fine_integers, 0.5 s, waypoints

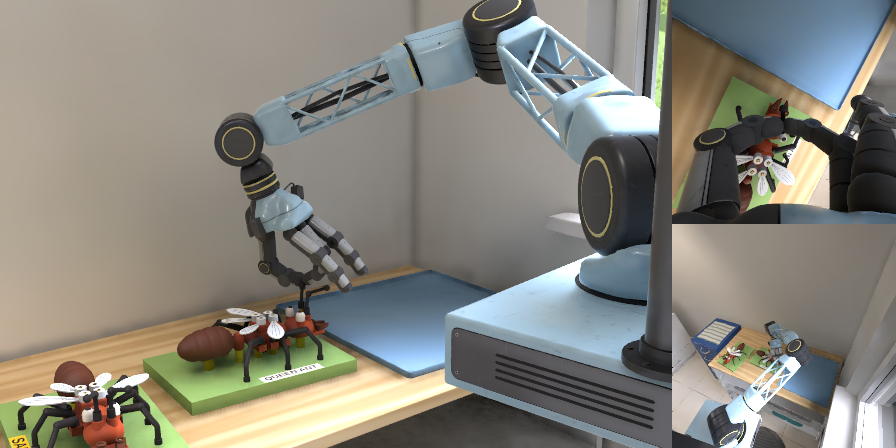R 708 -70 913, -23 -30 -93, -93 -21 30, 0, tips 0 -13 158, 30 96 176, 0 8 161, -30 95 176. Camera -353 921 1361, 69 -69 -23, -71 -70 -2
70829,-7043,91328,21852,-16742,-38,0,0,-1254,15824,3034,9557,17609,0,794,16073,-3034,9544,17623

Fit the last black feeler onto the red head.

70759,-6969,90623,21279,-16914,108,0,0,290,14762,3034,9603,17567,0,-1751,14211,-3034,9539,17628
